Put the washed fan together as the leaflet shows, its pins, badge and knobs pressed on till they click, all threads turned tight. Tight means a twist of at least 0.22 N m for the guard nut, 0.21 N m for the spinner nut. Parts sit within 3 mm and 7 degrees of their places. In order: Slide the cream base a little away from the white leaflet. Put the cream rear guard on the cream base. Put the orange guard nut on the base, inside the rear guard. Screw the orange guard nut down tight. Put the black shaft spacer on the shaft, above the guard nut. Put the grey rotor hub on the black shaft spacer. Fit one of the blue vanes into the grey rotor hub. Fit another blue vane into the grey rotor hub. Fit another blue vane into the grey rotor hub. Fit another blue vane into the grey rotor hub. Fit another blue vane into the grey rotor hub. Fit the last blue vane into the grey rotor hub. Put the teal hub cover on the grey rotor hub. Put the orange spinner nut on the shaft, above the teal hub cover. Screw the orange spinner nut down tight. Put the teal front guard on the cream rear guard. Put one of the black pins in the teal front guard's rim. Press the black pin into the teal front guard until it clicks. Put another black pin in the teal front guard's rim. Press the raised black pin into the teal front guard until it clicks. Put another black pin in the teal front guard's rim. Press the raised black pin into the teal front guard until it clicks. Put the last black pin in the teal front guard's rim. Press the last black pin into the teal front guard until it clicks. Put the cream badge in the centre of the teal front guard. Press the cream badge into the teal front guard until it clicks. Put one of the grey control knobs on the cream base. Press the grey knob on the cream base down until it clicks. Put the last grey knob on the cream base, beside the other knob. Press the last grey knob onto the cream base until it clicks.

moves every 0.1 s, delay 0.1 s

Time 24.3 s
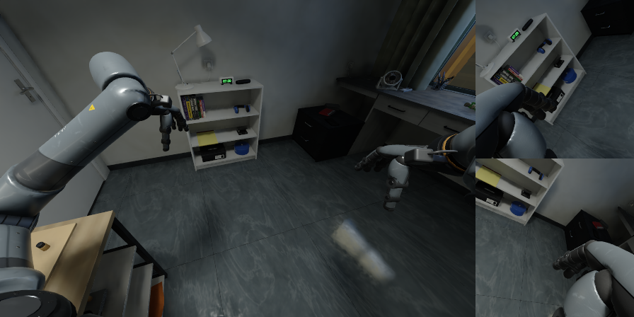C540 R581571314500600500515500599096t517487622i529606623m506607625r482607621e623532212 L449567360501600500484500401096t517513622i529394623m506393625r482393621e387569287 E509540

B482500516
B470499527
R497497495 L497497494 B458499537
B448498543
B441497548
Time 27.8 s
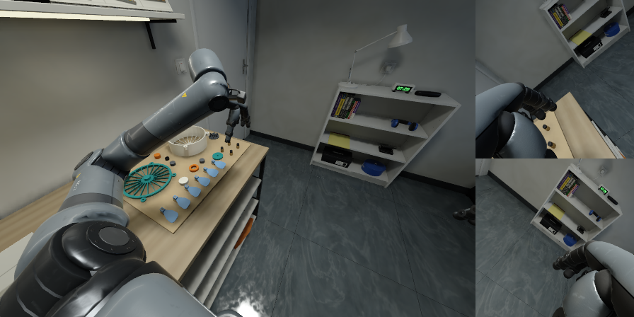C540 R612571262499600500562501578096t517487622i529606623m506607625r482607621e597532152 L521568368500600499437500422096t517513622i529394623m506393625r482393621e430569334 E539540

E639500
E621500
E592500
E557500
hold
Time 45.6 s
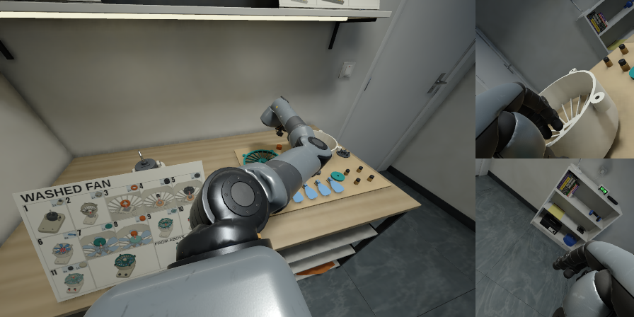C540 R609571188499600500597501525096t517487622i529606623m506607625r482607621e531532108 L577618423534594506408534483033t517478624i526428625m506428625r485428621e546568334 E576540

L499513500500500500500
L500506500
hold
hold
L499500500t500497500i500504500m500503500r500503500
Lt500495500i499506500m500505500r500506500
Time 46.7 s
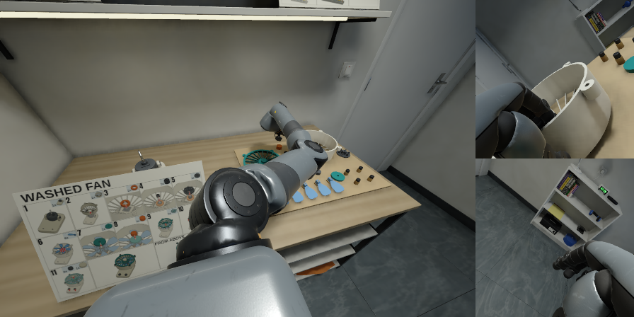C540 R609571188499600500597501525096t517487622i529606623m506607625r482607621e531532108 L577621423534594506408534483017t517470624i525438625m506436625r486437621e545570335 E576540

Lt500495500i499506500m500505500r501506500
Lt500495500i499507500m500505500r500501499
Lt500495500i499507500m500506500r500500499
Lt500494500i500504499m500506500
Lt500499500i500502499m500506500
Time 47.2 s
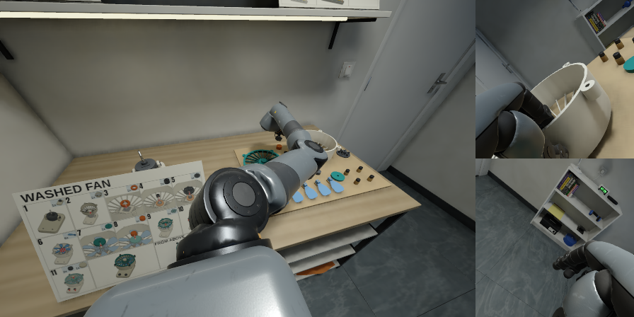C540 R609571188499600500597501525096t517487622i529606623m506607625r482607621e531532108 L577621423534594506408534483004t517465625i524445626m506444625r486441621e545570335 E576540

Lt502482494i499512496m500503498r500501500
Lt504469485i498520491m500506495r500503499
Lt506459477i498526487m500510493r500505498
Lr500505498
Li498524488m500511494
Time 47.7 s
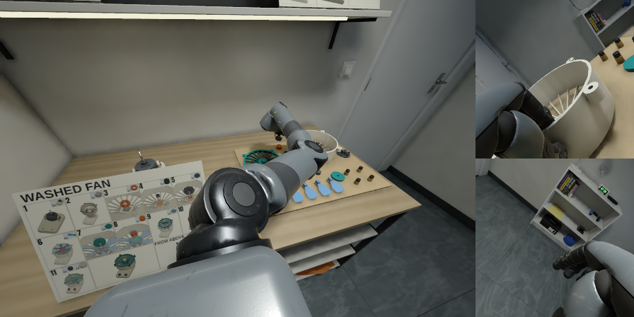C540 R609571188499600500597501525096t517487622i529606623m506607625r482607621e531532108 L577622422533594506407534483000t516462624i524448625m506447624r486441621e545570334 E576540

hold
Li498525488
hold
hold
L500497499
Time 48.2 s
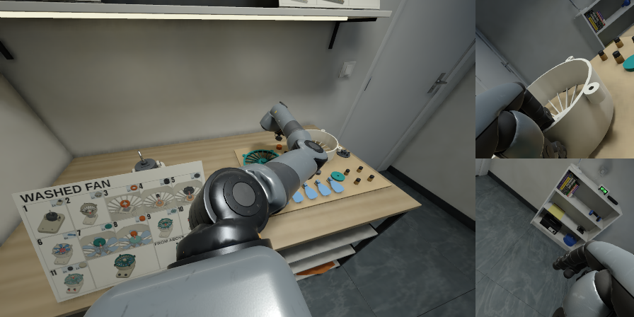C540 R609571188499600500597501525096t517487622i529606623m506607625r482607621e531532108 L577622423533594506407534483000t516462624i524448625m506447624r486441621e545570334 E576540

hold
hold
hold
L499490500
L497481500t509460478m500510495
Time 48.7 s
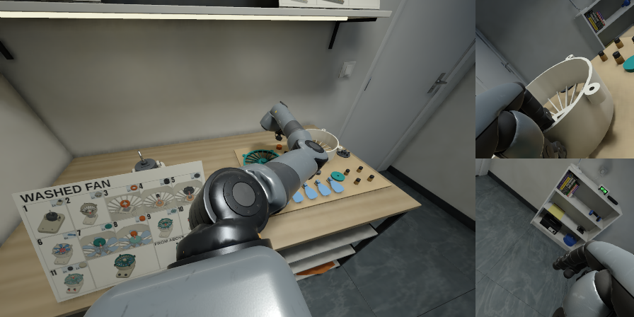C540 R609571188499600500597501525096t517487622i529606623m506607625r482607621e531532108 L577620422533594506407533483000t516463624i524448625m506447624r486441621e545569334 E576540

L490472502500498499500e504484500
L481466503500495499500
L468463503500489499500
L457463500500482499500
L453468497499475499500
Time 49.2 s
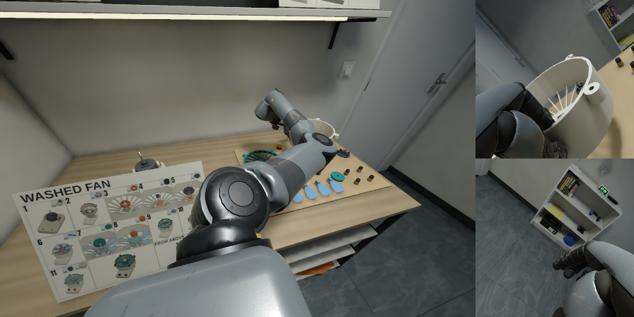C540 R609571188499600500597501525096t517487622i529606623m506607625r482607621e531532108 L563603424531594512411534468000t516463624i524448625m506447624r486442620e550562331 E576540

L453474495499471499500e518490479
L455480493499467500500e518491477
L457484493499466500500e519494473
L457487492499465500500e517496473
L456487492500465500500e514497475
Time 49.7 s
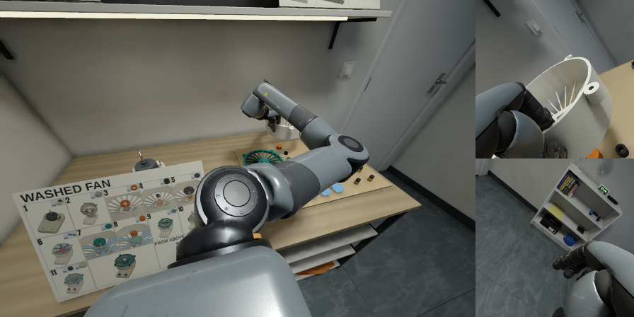C540 R609571188499600500597501525096t517487622i529606623m506607625r482607621e531532108 L539593421520595526445532423000t516463624i524448625m506447624r486442620e559558319 E576540

L456489492500465500500e511499478
L456489493500464500500e509499480
L457490492499464501500e508500481
L456491492500464501500e505499486
L456492492500464501500e504501489
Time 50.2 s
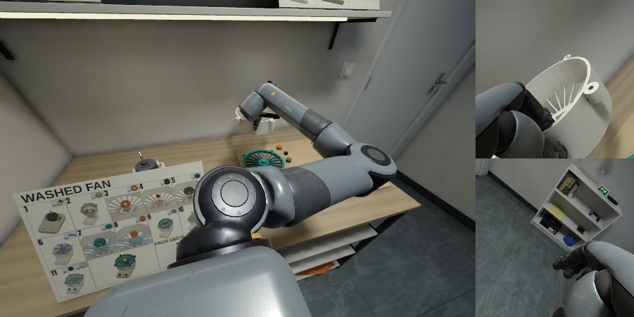C540 R609571188499600500597501525096t517487622i529606623m506607625r482607621e531532108 L515588417501595531504531405000t516463624i524448625m506447624r486442620e564557310 E576540

L456492492500465501500e503503493
L456491492500465501500e500508499
L456492492501464501500
L456491493501464501500
L456492493501465501500
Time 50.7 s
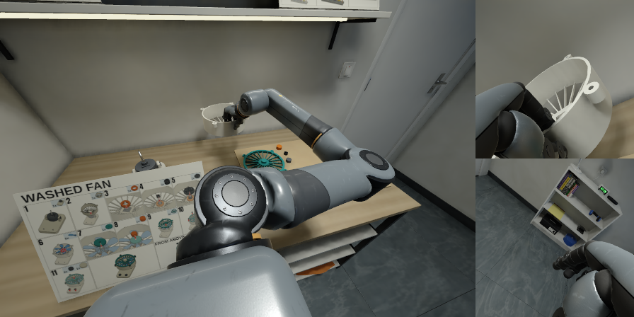C540 R609571188499600500597501525096t517487622i529606623m506607625r482607621e531532108 L491584412484596524561529426000t516463624i524448625m506447624r486442620e562562312 E576540

L456492493500465501500
L455493492500464501500
L455493492500465501500t509460477m500509495r500505498
L455493492500465501500
L455493491501465501500e469505536
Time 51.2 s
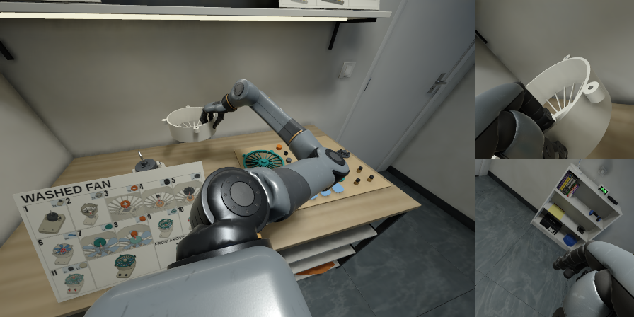C540 R609571188499600500597501525096t517487622i529606623m506607625r482607621e531532108 L466581407474596508594527479000t517463624i524448625m506447624r486442620e550570329 E576540

L455493490501465501500e466499536
L455493491500466501500e462493536
L453493491500467501500
L449494489500469500500
L445494488500472501500
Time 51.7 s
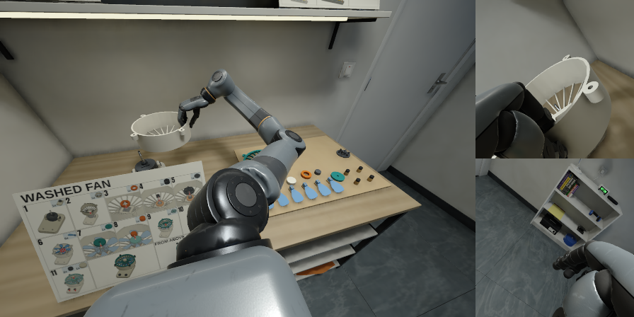C540 R609571188499600500597501525096t517487622i529606623m506607625r482607621e531532108 L441578401474596491588527539000t517463624i524448625m506447624r486443620e527567348 E576540

L445494488500478501500e450488522
L450496488500485501500e457488516
L462500490500492501500
L476503494
L490503498
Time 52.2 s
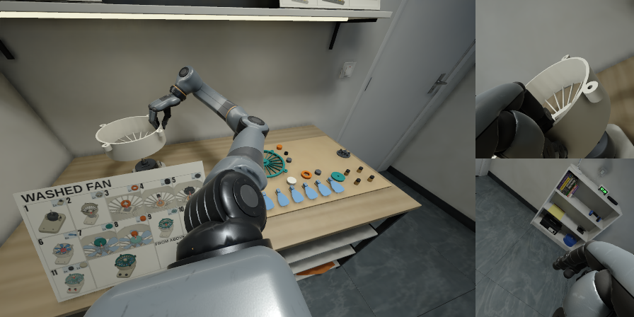C540 R609571188499600500597501525096t517487622i529606623m506607625r482607621e531532108 L418578396477596485575527560000t517462624i524448625m506447624r486443620e508562356 E576540

L498501499500500501500
L500499500
hold
hold
hold
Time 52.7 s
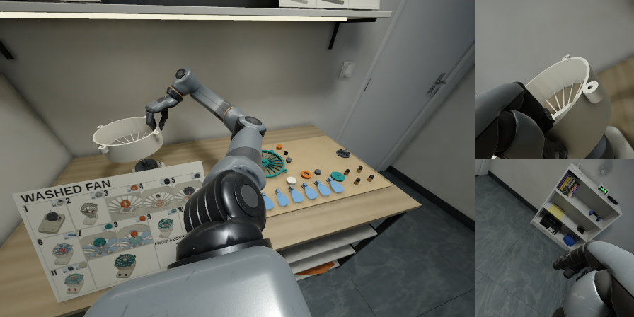C540 R609571188499600500597501525096t517487622i529606623m506607625r482607621e531532108 L417578396477596486575527560000t517462624i524448625m506447624r486443620e507562356 E576540

L501499499499500502500
L500503500499501501500
L498511502500503499500
L497521502500503498500
L499529501
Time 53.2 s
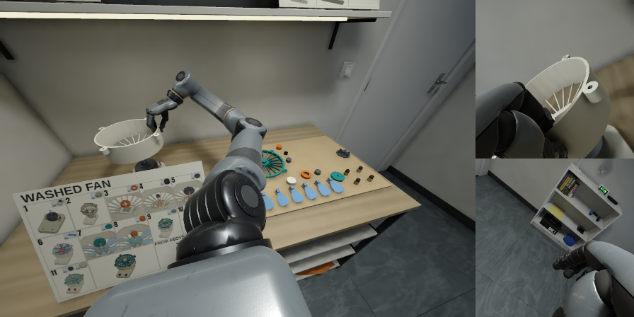C540 R609571188499600500597501525096t517487622i529606623m506607625r482607621e531532108 L416584397478597487578525558000t517462624i524448625m506447624r486443620e507564355 E576540

L500530500
L501526500e504510497
L501516499
L501506499
hold
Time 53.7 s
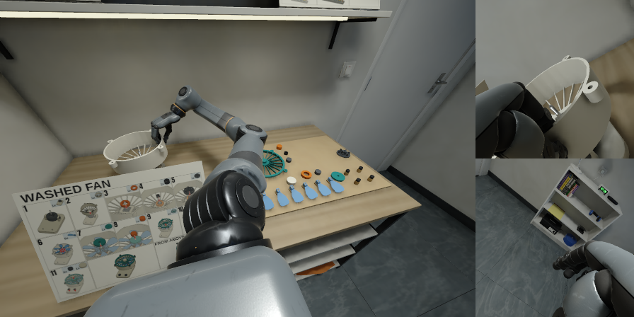C540 R609571188499600500597501525096t517487622i529606623m506607625r482607621e531532108 L416595397479597487578525558000t517462624i524448625m506447624r487443620e508569354 E576540

hold
hold
Lm500508496
hold
L500499499
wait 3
L500504501
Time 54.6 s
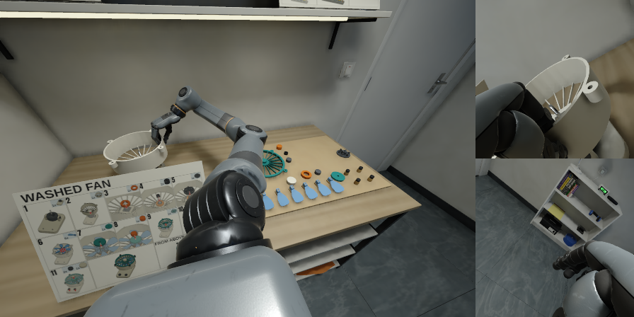C540 R609571188499600500597501525096t517487622i529606623m506607625r482607621e531532108 L416595397479597487578525558000t517462624i524448625m506447624r486443620e508569354 E576540

L500509502
L501510502
L501508501
L501507500
L500505499
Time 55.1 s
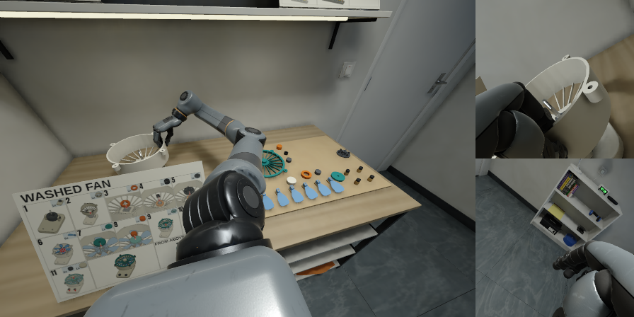C540 R609571188499600500597501525096t517487622i529606623m506607625r482607621e531532108 L416600397479597487578525558000t517462624i524448625m506447624r486443620e508571354 E576540

L500503499
L500501500
hold
hold
L500498499
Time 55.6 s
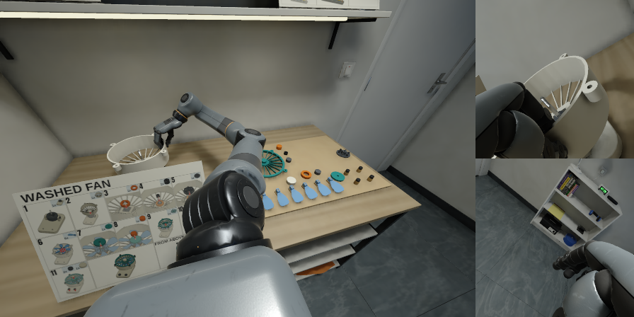C540 R609571188499600500597501525096t517487622i529606623m506607625r482607621e531532108 L416601397478597486578526558000t517462624i524448625m506447624r487443620e508572354 E576540

L501497500
hold
L502498501
L502499500
L501499498
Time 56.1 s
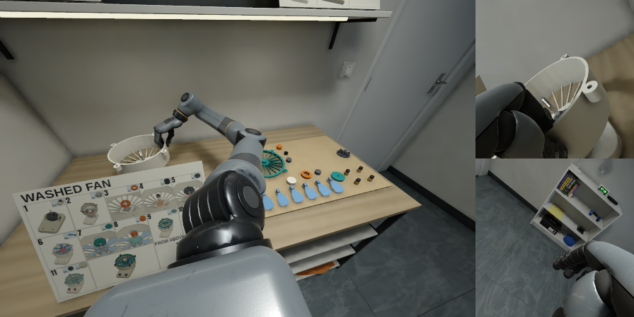C540 R609571188499600500597501525096t517487622i529606623m506607625r482607621e531532108 L417601398478597486578525558000t517462624i524448625m506447624r487443620e508571354 E576540

L499499497
hold
L498499499
L498499500
L499498501
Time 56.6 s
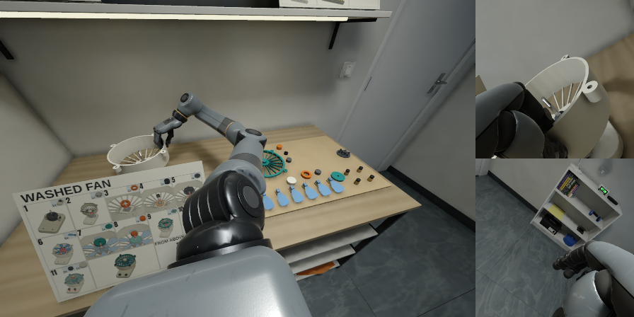C540 R609571188499600500597501525096t517487622i529606623m506607625r482607621e531532108 L416601397479597487578525558000t517462624i524448625m506447624r487443620e508572354 E576540

L499498502
L500498502
L502499501
L503499501500500501500
L503498500
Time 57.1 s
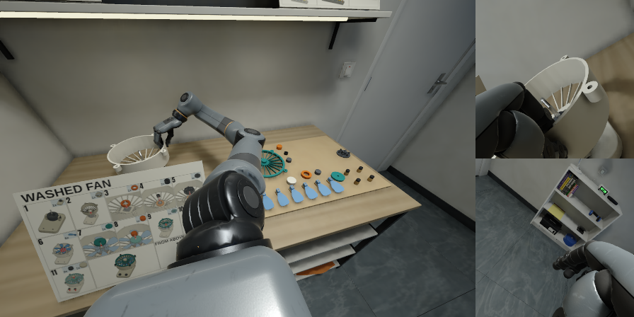C540 R609571188499600500597501525096t517487622i529606623m506607625r482607621e531532108 L417601398479597487578525558000t517462624i524448625m506447624r487443620e508571354 E576540

L501499499
L499499498
L498500498
L498501499
hold
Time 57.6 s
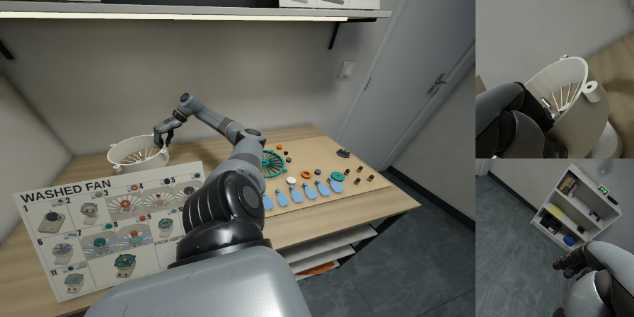C540 R609571188499600500597501525096t517487622i529606623m506607625r482607621e531532108 L416601397479597487578525558000t517462624i524448625m506447624r487443620e508572354 E576540

hold
hold
L501498499499501501500
L501498498499502501500
hold
L501499499
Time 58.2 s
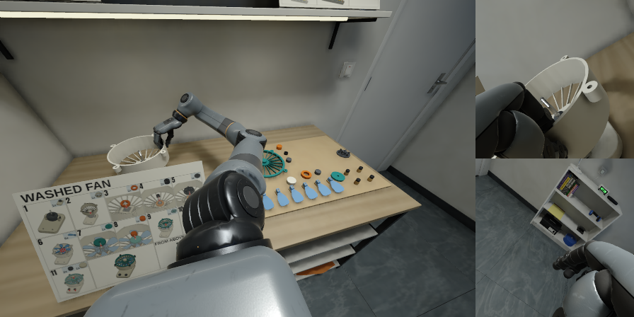C540 R609571188499600500597501525096t517487622i529606623m506607625r482607621e531532108 L416601397478597487579525557000t517462624i524448625m506447624r487443620e509572353 E576540

hold
hold
L500500499500500500500t507468485i498520491m500505497r500503499
Lt502489496i499507497m500502499r500501500
L500499500t500501500i500499500m500499500r500499500
Lt500501500i500499500m500499500r500499500
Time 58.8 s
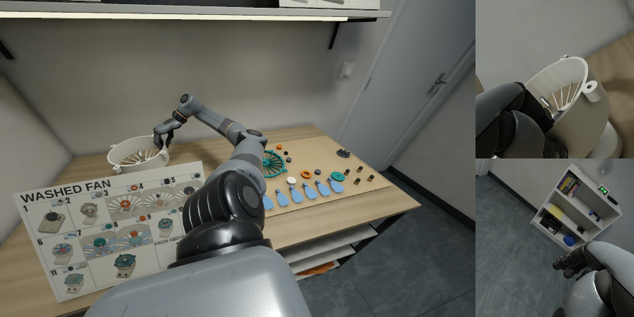C540 R609571188499600500597501525096t517487622i529606623m506607625r482607621e531532108 L416601397479597487579525557000t517463624i524447625m506447624r486443620e509572353 E576540

Lt500501500i500498500m500498500r500498500
Lt500501500i500498500m500498500r500497500
Lt500504499i501493499m500495500r499494500
Lt500510499i501486500m500489500r499489500
Li501488499m500489500r499489501
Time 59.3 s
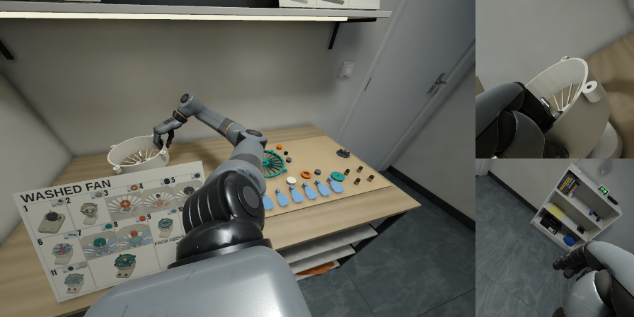C540 R609571188499600500597501525096t517487622i529606623m506607625r482607621e531532108 L416601397478597487579525557008t517467624i524442625m506442624r486437620e509572353 E576540

Lt500505500r499493501
Lr500499500
Lr500502500
L500498500r500503500
L500492499i500501500
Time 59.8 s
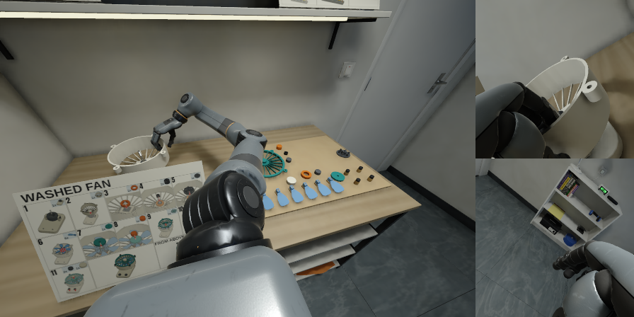C540 R609571188499600500597501525096t517487622i529606623m506607625r482607621e531532108 L416601397478597487579525556025t517474623i525432624m506433624r485431621e509572353 E576540

L500484499
L500478500r500501500e501486503
L500475500e500486503
L500476500e499490502
L499481500e498492502
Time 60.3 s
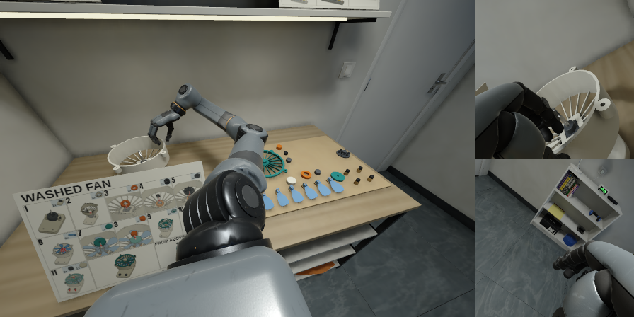C540 R609571188499600500597501525096t517487622i529606623m506607625r482607621e531532108 L416590397478597487579525557025t517474623i525433624m506433624r486432621e509567355 E576540

L499490500
L500497500
hold
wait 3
L500501500
hold
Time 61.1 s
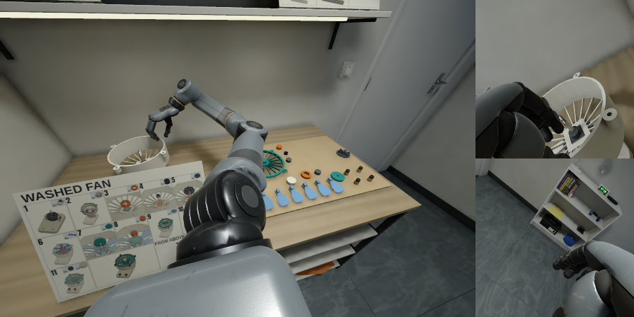C540 R609571188499600500597501525096t517487622i529606623m506607625r482607621e531532108 L416588397478597487579525557025t517474623i525433624m506433624r486432621e508566355 E576540

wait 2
Lt500501500i500498501
Lt500509502i501488503m500493502r500505498
Lt500523502i502477502m500481503r501518486
Lt500532499i503468498m500469501r502528464
Lt500529496m500469498r501521455
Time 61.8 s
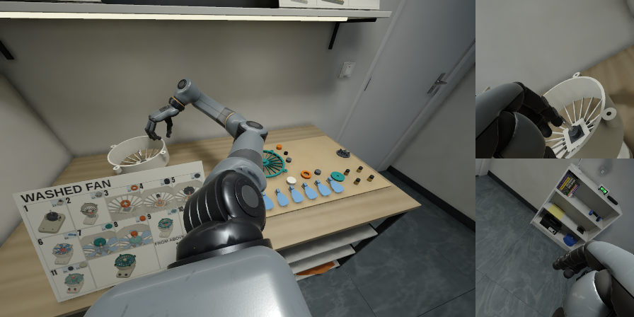C540 R609571188499600500597501525096t517487622i529606623m506607625r482607621e531532108 L416588397478597487579525556066t517494625i527410627m506414627r487452605e508566355 E576540

Li502485497m500479497r500507466
Lt500509498i501493498r499499483
Lr500500492
Lr500500496
hold
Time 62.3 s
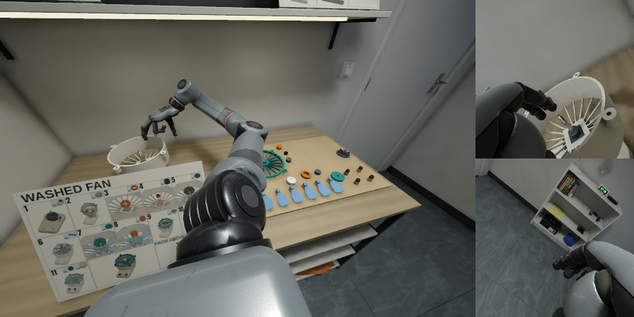C540 R609571188499600500597501525096t517487622i529606623m506607625r482607621e531532108 L416588397478597487579525556096t517513622i529394623m506393624r487460567e508566355 E576540

Lr500500499
L505498499t500495502i499511502m500506500
L513495499t500489502i498516502m500512500
L528496498t500489501i499515501m500513500
L543500497t500489500i499510500m500512500
L556504497t500489500i500504500m500505500e540506485
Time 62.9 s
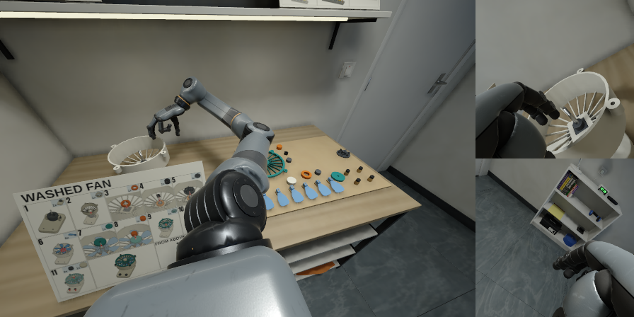C540 R609571188499600500597501525096t517487622i529606623m506607625r482607621e531532108 L428587396478597487579525556075t517501623i527411625m506407624r487460567e517567352 E576540

L561506497t500494500i500503500m500505500e542504481
L564507496500500500500t500498500i500501500m500501500e541505478
L564508496500502499500t500492500i500505500m500505500r500500499e539505475
L564508496500506498500t500498500i500501500m500502500r500499500e539503471
L564508496500510497500t500493500i500503500m500504500r500500499e539501467
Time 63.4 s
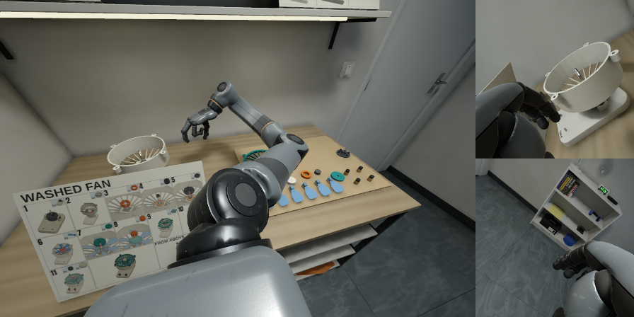C540 R609571188499600500597501525096t517487622i529606623m506607625r482607621e531532108 L461591394478597489581524553060t517491624i527416625m506413624r487460566e540570339 E576540

L564508496501513497500t500502500i500498500m500501500r500500501e537501464
L564508496501515496500e534501461
L563508496501517496500e529499462
L562508496501517495500e525498461
L562508496500517495500e521497462
